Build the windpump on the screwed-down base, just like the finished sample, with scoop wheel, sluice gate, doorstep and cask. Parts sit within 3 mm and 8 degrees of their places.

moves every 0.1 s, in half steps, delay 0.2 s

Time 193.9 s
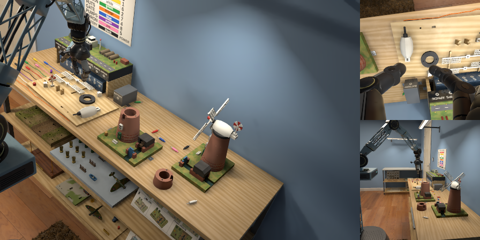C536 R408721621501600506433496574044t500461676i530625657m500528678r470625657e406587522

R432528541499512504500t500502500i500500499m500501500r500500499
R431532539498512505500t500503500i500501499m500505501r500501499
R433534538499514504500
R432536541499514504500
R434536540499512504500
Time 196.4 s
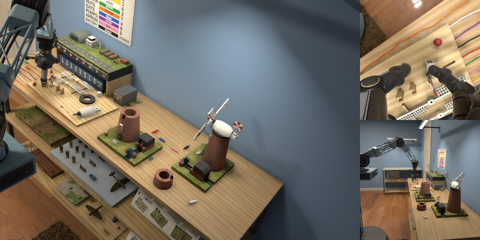C536 R351761654488599504471493595034t500470676i530625657m500527678r470625657e381628559

R494496519500488500500
R495496521500488500500
R493498524500486500500
R493500522500486500500
R493504517500490500500
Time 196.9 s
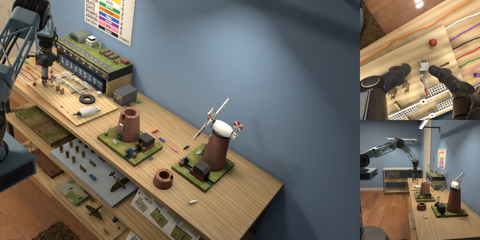C536 R350760658488599503463493593034t500470676i530625657m500527678r470625657e381631560

R497504510
R499508503
hold
R500504500
hold
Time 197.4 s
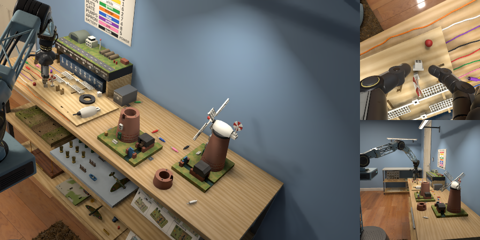C536 R349760661488599502458493590034t500470676i530625657m500527678r470625657e380636562

hold
R500506500
R500512500
R500518500501498502500
R500524500
R502526499
R500526500
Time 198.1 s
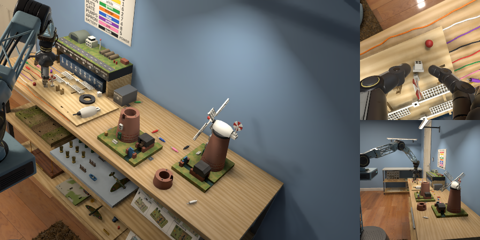C536 R349762661487599502458493590034t500470676i530625657m500527678r470625657e380637562

R499522498
R501516497
hold
hold
hold
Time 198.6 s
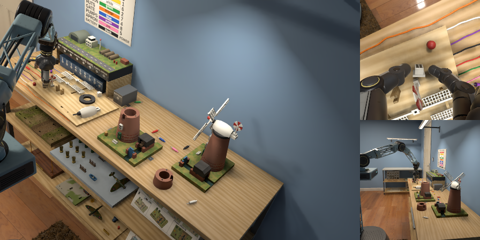C536 R349768660487599502457493590034t500470676i530625657m500527678r470625657e380640564

Rt500503500m500497500
Rt500507500m500493500
Rt500510500m500490500
Rt500502499m500496499
Rt500512496i500495504m500483494r500495504
Rt500502500i500500501m500498500r500500501
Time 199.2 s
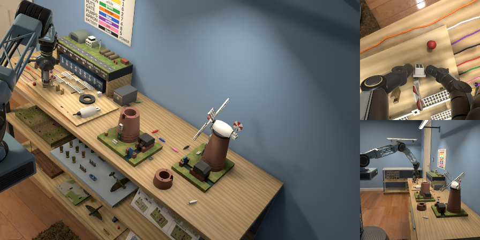C536 R349768660487599502457492590020t500476676i530625657m500520678r470625657e381640564

Rt500500501m500502501
Rt500507498i500499501m500488496r500499501
Rt500518492i500493505m500471485r500494505
Rt500525488i500492506m500463479r500492506
Rt500523489i500492506m500467482r500492506
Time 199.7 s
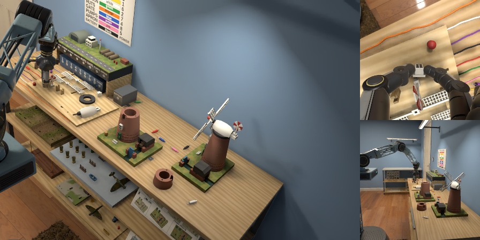C536 R349768660487599502457492590014t500479675i530623659m500516677r470623658e381640564

Rt500524490i500492505r500492506
Rt500523490i500492505m500467483r500492505
Ri500492505r500492505
Rt500522490i500493504m500467483r500492505
R500500500t500521491i500494504m500468484r500492505
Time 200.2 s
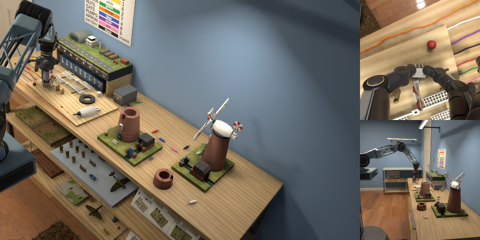C536 R349768660487599502457492590011t500480674i530610667m500515676r470610668e381640564

R500498500i500494504r500492505
R500490500i500495503m500469484r500491504
R500482500i500493504r500493504
R500474500t500520491i500493504m500470485r500495502
R500470500498500501500
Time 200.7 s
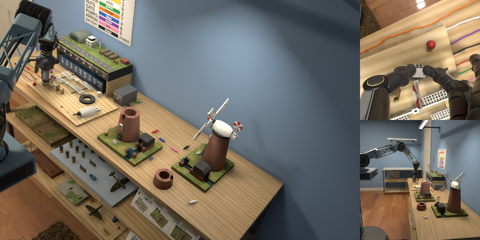C536 R349766661487599502457492590011t500480675i530601673m500515676r470598675e381640563

R500472500
R500478500
R500486500
Rt500520492
hold
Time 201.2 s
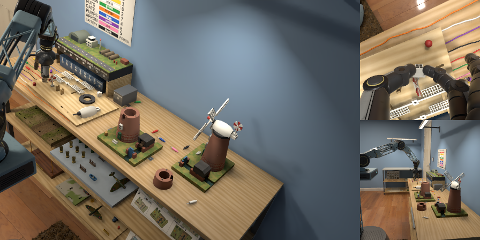C536 R349760660487599502457493590011t500480675i530595676m500515676r470594676e381636562

hold
hold
R500494489t500519492m500472486
R503486480500498500500
R506470464499496498500
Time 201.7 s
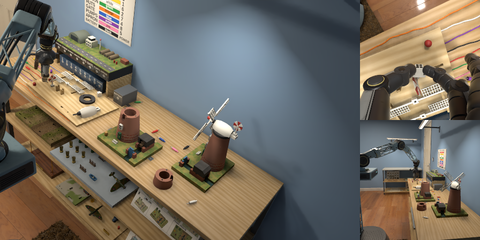C536 R349759661487599501457493590011t500480675i530595676m500515676r470594676e381635562

R509460448497494499500
R516448431496494499500
R525440415496492499500
R535438405495490498500
R543440400493490498500
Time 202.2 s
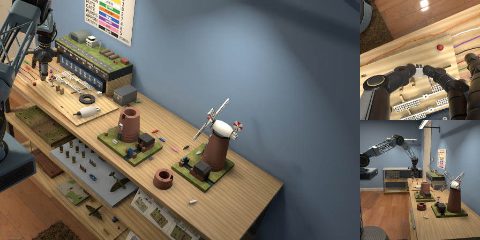C536 R352749648487599500454494588012t500480675i530595676m500515676r470594676e383622556

R552446401492490496500
R563448402492492496500t500518492m500473487
R568452404493490498500
R576456408493490498500
R584462413492490496500
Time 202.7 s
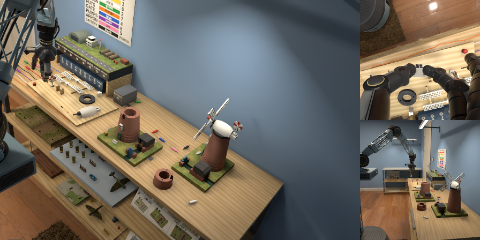C536 R364735623490599496446498584012t500480675i530595676m500515676r470594676e391599539

R590464418492490496500
R595470420492490496500
R600478423492492496500
R601486424492492496500e524462441
R603492426493490498500e523466443
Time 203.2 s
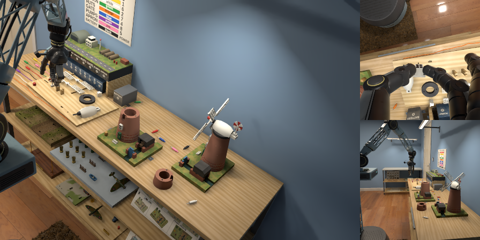C536 R387725601493599491439503579012t500480675i530595676m500515676r470594676e400585522

R605496425493490498500e526470446
R606500427494490496500
R608502433494490496500
R608502439494490496500
R614502445494492496500
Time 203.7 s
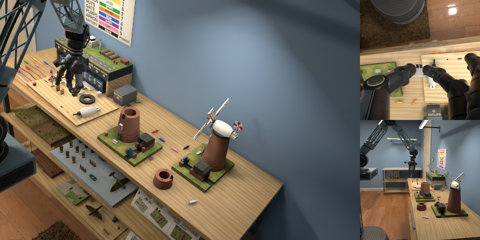C536 R413723582496599486433508574012t500480675i530595676m500515676r470594676e408578510

R617504453494492496500
R620502462496490495500
R621502470496490495500
R620502479496492495500
R615504489496492495500
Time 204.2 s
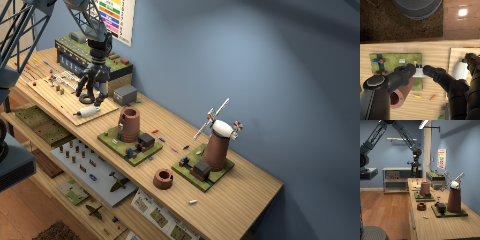C536 R443723570501598482427513567012t500480675i530595676m500515676r470594676e417577503

R601508498496492495500
R583510501497494497500
R559512505499496496500
R538514506499496496500
R518512504
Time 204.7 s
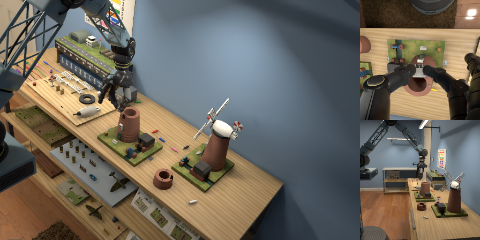C536 R469724568504598479423516562012t500480675i530595676m500515676r470594676e428583504

R505512502
R500510500
R500508500
hold
hold
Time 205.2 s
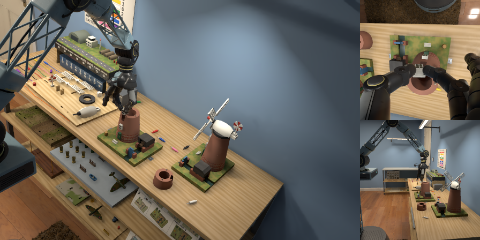C536 R472727569506598479423518561012t500480675i530595676m500515676r470594676e430585506

hold
R500506500
R498510501
R498514501503500501500
R498516501
R497514499
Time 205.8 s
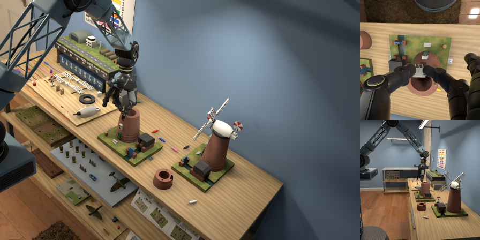C536 R472728569506598479423518561012t500480675i530595676m500515676r470594676e431586506

R496512501
R495508504
R495506504
R497504503501500502500
R498504501503500503500
